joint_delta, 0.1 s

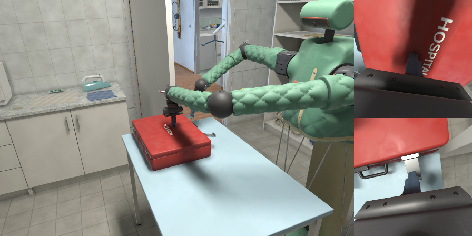R joints 95 94 -116 125 -113 55 29, 563 -544 106, 34 6 -94, 17 -99 0, 0. L joints 85 -11 -100 68 88 -79 -1, 722 -381 118, 0 0 -100, 99 17 0, 0. Torso joints 725. Base. Camera 957 1034 808, -16 -90 -41, -98 20 -4

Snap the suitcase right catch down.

R500499501498502500498500 L492499495495497507498501 T499 B500500500
